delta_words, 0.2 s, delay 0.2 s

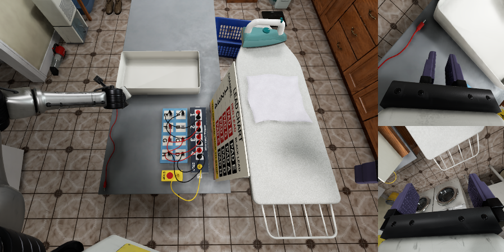R 417 373 19, 0 100 0, 96 0 -30, 94. L -316 697 417, -19 82 54, 82 -16 54, 21. Head 17 69. Camera 849, 0 93 36, 100 0 0

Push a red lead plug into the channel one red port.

R right 0 L left 56 down 38 away 7 tipaway 15 cw 17 tipleft 13 E501500
